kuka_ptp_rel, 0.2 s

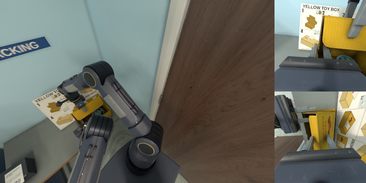R joints -15 53 -7 73 -16 60 -66, 570 -113 193, -2 0 -100, 100 -8 -2, 44. L joints -61 94 -35 102 46 -62 16, 558 -35 131, 99 -7 -14, -7 -100 0, 20. Torso joints 566. Base. Camera 22 -62 827, 41 -51 -75, -78 -62 0

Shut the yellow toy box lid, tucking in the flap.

R: GRIP(42.9)
L: PTP_REL {A1 -1.42, A2 -0.45, A3 1.07, A4 2.78, A5 0.79, A6 -1.64, A7 0.73}
